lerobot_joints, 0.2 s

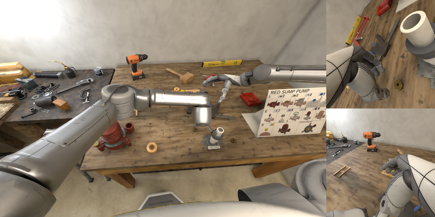R joints 70 94 -85 118 120 -19 19, 577 -333 264, -10 61 -79, 98 17 1, 104, tips 8 -18 128, 25 121 130, 6 121 130, -12 122 126. L joints 79 -2 -83 74 -141 64 -129, 506 -277 85, 17 15 -97, -67 75 0, 40, tips 14 -23 134, 26 -79 135, 7 -79 135, -11 -43 71. Torso joints 894. Base. Camera 133 -15 690, 65 -9 -76, -14 -99 0
{"right_j1.pos": 69.8, "right_j2.pos": 94.3, "right_j3.pos": -85.5, "right_j4.pos": 118.2, "right_j5.pos": 120.0, "right_j6.pos": -18.5, "right_j7.pos": 18.6, "right_grip.pos": 100, "right_thumb_x.pos": 7.9, "right_thumb_y.pos": -18.2, "right_thumb_z.pos": 128.1, "right_index_x.pos": 24.9, "right_index_y.pos": 121.2, "right_index_z.pos": 130.2, "right_middle_x.pos": 6.4, "right_middle_y.pos": 121.2, "right_middle_z.pos": 130.4, "right_ring_x.pos": -11.6, "right_ring_y.pos": 121.7, "right_ring_z.pos": 126.4, "left_j1.pos": 79.2, "left_j2.pos": -2.2, "left_j3.pos": -83.0, "left_j4.pos": 73.6, "left_j5.pos": -140.9, "left_j6.pos": 63.6, "left_j7.pos": -128.7, "left_grip.pos": 38, "left_thumb_x.pos": 14.1, "left_thumb_y.pos": -23.2, "left_thumb_z.pos": 134.3, "left_index_x.pos": 25.7, "left_index_y.pos": -78.8, "left_index_z.pos": 135.0, "left_middle_x.pos": 7.0, "left_middle_y.pos": -79.0, "left_middle_z.pos": 135.1, "left_ring_x.pos": -11.0, "left_ring_y.pos": -43.1, "left_ring_z.pos": 71.0, "t1.pos": 894.2, "forward.pos": 0.0, "left.pos": 0.0, "turn_left.pos": 0.0}

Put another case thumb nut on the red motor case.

{"right_j1.pos": 69.8, "right_j2.pos": 94.3, "right_j3.pos": -85.5, "right_j4.pos": 118.2, "right_j5.pos": 120.0, "right_j6.pos": -18.5, "right_j7.pos": 18.6, "right_grip.pos": 100, "right_thumb_x.pos": 7.5, "right_thumb_y.pos": -18.7, "right_thumb_z.pos": 128.2, "right_index_x.pos": 24.7, "right_index_y.pos": 120.8, "right_index_z.pos": 130.1, "right_middle_x.pos": 6.5, "right_middle_y.pos": 121.2, "right_middle_z.pos": 130.1, "right_ring_x.pos": -11.6, "right_ring_y.pos": 121.7, "right_ring_z.pos": 126.4, "left_j1.pos": 77.7, "left_j2.pos": -3.2, "left_j3.pos": -84.4, "left_j4.pos": 71.6, "left_j5.pos": -142.3, "left_j6.pos": 61.8, "left_j7.pos": -128.3, "left_grip.pos": 38, "left_thumb_x.pos": 13.7, "left_thumb_y.pos": -23.2, "left_thumb_z.pos": 134.2, "left_index_x.pos": 25.7, "left_index_y.pos": -78.4, "left_index_z.pos": 135.0, "left_middle_x.pos": 7.0, "left_middle_y.pos": -78.6, "left_middle_z.pos": 135.1, "left_ring_x.pos": -11.0, "left_ring_y.pos": -43.5, "left_ring_z.pos": 70.9, "t1.pos": 894.1, "forward.pos": 0.0, "left.pos": -0.1, "turn_left.pos": 0.0}
